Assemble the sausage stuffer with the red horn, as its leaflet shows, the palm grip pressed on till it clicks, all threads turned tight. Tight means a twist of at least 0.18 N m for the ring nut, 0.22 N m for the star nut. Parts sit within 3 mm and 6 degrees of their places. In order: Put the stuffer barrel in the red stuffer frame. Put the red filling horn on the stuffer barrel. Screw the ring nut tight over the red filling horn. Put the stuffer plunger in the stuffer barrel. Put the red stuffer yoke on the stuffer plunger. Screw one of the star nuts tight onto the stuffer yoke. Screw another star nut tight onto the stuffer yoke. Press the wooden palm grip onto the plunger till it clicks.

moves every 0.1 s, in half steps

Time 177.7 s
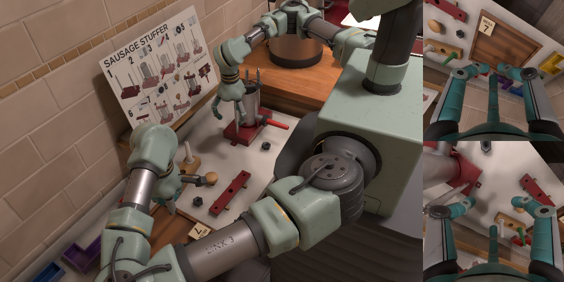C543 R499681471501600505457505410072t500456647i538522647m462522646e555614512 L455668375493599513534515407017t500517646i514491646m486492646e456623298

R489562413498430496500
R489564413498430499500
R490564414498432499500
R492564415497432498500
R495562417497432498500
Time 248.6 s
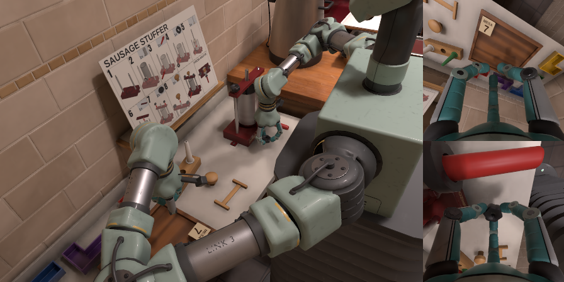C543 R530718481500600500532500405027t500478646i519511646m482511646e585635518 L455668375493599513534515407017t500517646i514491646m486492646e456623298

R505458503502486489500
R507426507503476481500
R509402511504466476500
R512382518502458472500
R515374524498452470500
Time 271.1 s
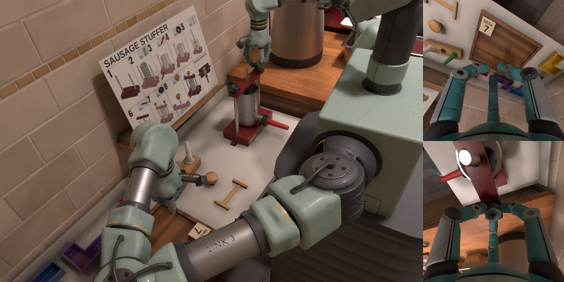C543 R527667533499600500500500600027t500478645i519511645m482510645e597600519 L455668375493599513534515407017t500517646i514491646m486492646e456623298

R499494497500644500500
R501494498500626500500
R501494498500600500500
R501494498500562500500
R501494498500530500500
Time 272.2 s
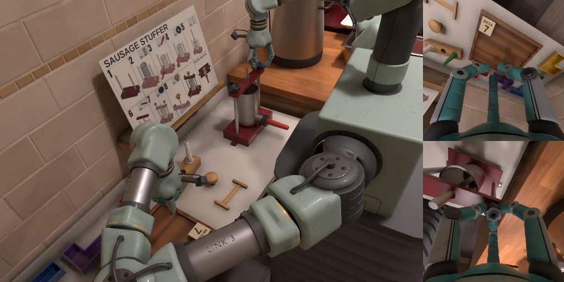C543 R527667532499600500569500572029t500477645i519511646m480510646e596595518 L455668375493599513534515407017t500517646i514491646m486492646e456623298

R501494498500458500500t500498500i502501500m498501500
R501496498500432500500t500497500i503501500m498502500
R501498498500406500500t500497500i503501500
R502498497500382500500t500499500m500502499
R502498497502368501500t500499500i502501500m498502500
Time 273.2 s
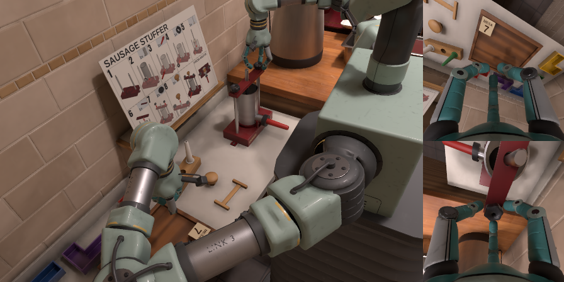C543 R527667533500600500434500575042t500471646i526515646m475514646e597604520 L455668375493599513534515407017t500517646i514491646m486492646e456623298

R502496497502356501500e496516502
R502496497502354501500
R502496497502354501500
R501498498500354500500
R501498498501356498500
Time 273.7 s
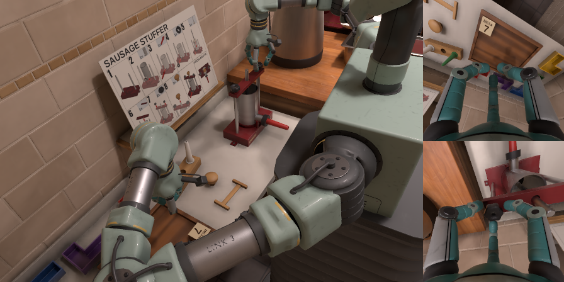C543 R527667532499600500402499478043t500470647i526515647m475514646e598608520 L455668375493599513534515407017t500517646i514491646m486492646e456623298

R501498498501356498500
R502496497503356499500
R502496497502354501500
R502496497502354501500
R501498498500356500500e490514501
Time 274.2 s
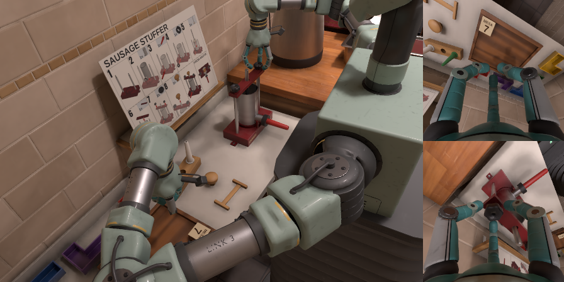C543 R527667532499600500483500402043t500470647i526515647m475514646e598612521 L455668375493599513534515407017t500517646i514491646m486492646e456623298

R501498498500356500500
R501498498502356501500
R501496498502354501500
R502496497503354499500
R502496497503358499500
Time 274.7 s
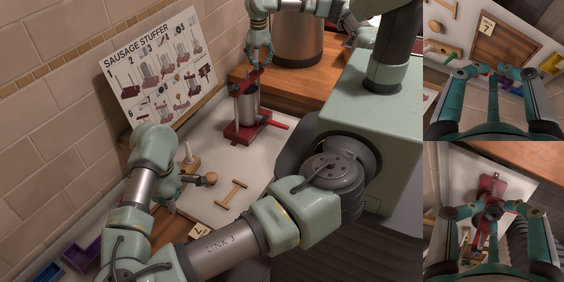C543 R527667533499600500571500429043t500470647i526515647m475514646e597616521 L455668375493599513534515407017t500517646i514491646m486492646e456623298

R502498497502376501500
R501498498500400500500
R501498498500438500500
R501496498500470500500
hold
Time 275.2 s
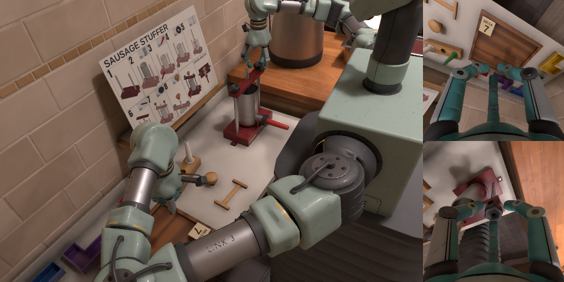C543 R527667532499600500600501498043t500470647i526515647m475514646e597619521 L455668375493599513534515407017t500517646i514491646m486492646e456623298

hold
R502498497
Rt500504500i496498500m503499501
Rt500512500i489494500m510495501
Rt500512500i489494500m510494500
Rt500502500i496498499m503498499
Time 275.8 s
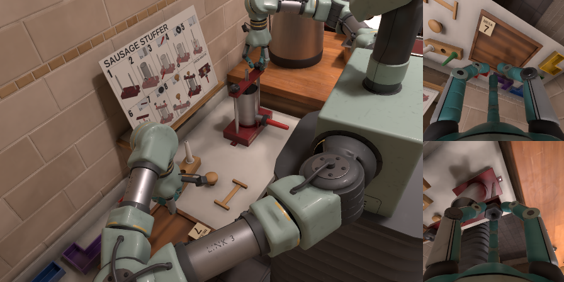C543 R527667532499600500600501500030t500477647i520512648m480512648e597619521 L455668375493599513534515407017t500517646i514491646m486492646e456623298

Rt500507496i490494494m510494494
Rt500515491i480488487m520488487
R502498497500502500500t500521489i474485483m526485484
R501496498500516500500i475485484m524486485
R501496498500538500500t500519490
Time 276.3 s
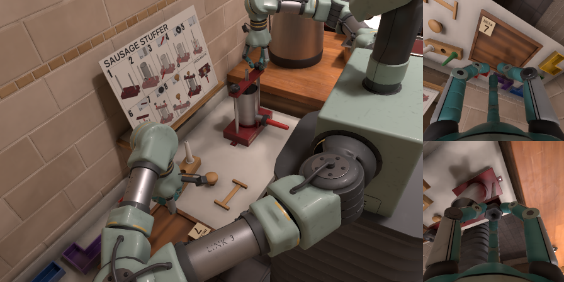C543 R527667532499600500600501498027t500478646i519511646m481510646e597619521 L455668375493599513534515407017t500517646i514491646m486492646e456623298

R501496498500568500500
R501496498500596500500
R503496499500620500500
R504496498500634500500
R504496498500642500500
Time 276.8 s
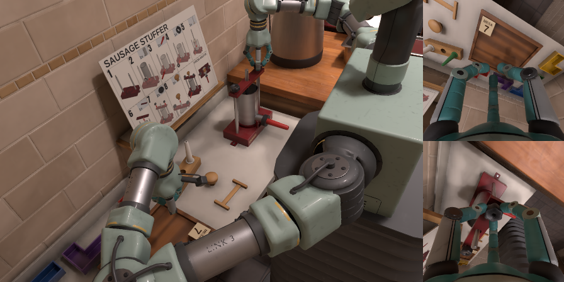C543 R527667532500600500575500434027t500479645i519511646m481510646e597616521 L455668375493599513534515407017t500517646i514491646m486492646e456623298

R504496498499646502500
R502496497499646502500
R502496497499646502500e498474499
R502494497498646499500
R502494497498646499500m524488486
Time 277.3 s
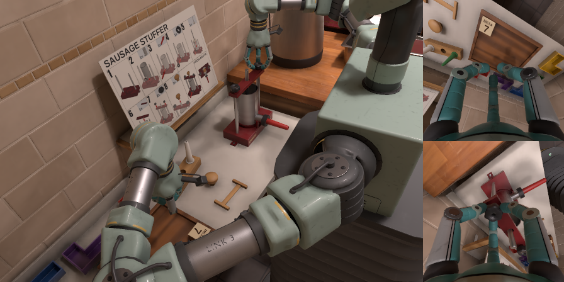C543 R527667532499600500478500403027t500478646i518511646m481510646e598611521 L455668375493599513534515407017t500517646i514491646m486492646e456623298

R502496497498646499500
R502496497500646500500
R502496497499646502500
R502496497499646502500
R502494497499646502500
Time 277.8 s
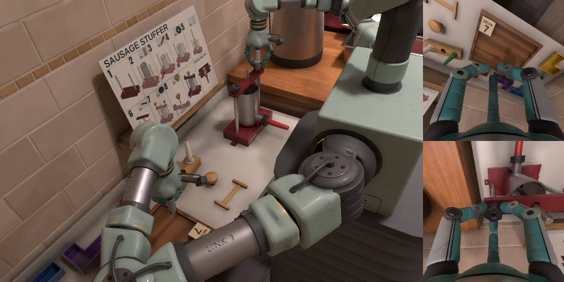C543 R527667533499600500404499473027t500479645i519511646m481511646e598608520 L455668375493599513534515407017t500517646i514491646m486492646e456623298

R502494497500646500500
R501494496500646500500
R501494496500648500500e488472497
R501496496500648500500
R502496497499646502500
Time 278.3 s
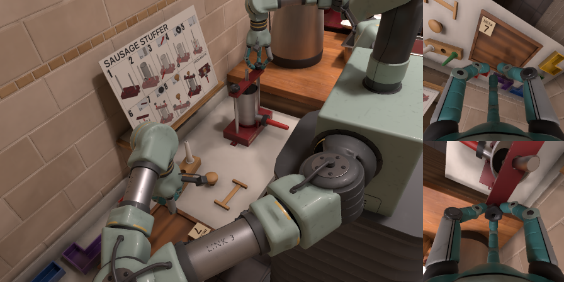C543 R527667532500600500431499573027t500479645i519511646m482511646e597603520 L455668375493599513534515407017t500517646i514491646m486492646e456623298

R502494497499646502500
R501496498497646501500
R501496498498646499500
R501496498500642500500
R501494498500626500500
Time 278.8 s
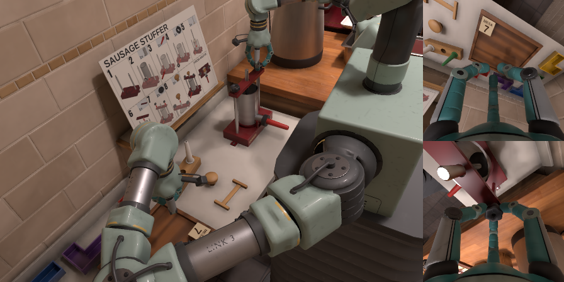C543 R527667532500600500531500595027t500479645i519511646m482511646e597598519 L455668375493599513534515407017t500517646i514491646m486492646e456623298

R501494498500602500500
R501494498500564500500
Ri476484484
hold
hold
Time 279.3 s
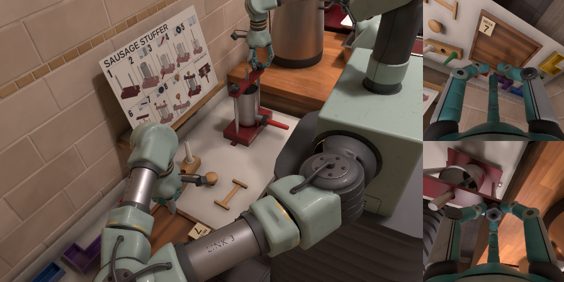C543 R527667532500600500571500571027t500479645i519510646m482511646e596596519 L455668375493599513534515407017t500517646i514491646m486492646e456623298

hold
R501496498500494500500t500510496i487492493m513493494
R501496498500488500500t500501500i499500500m501500500
R501496498500474500500t500499500i501501500m499501500
R501496498500460500500t500497500i502501500m498502500
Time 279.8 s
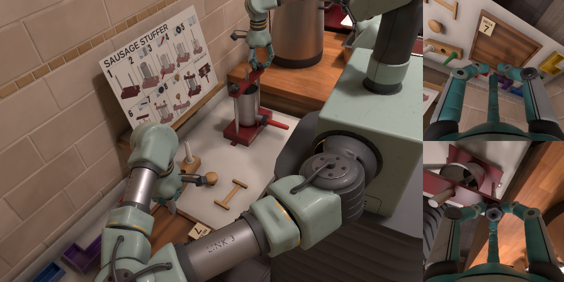C543 R527667532500600500566500575030t500477646i520512647m479511647e596597519 L455668375493599513534515407017t500517646i514491646m486492646e456623298

R501496498500432500500t500497499i503501499m498502499e497506501
R504498498502406501500t500495500i505502500m496503500
R502498497502382501500i505502500m496503500
R504498498500368500500t500497501
R502496497500360500500t500498501
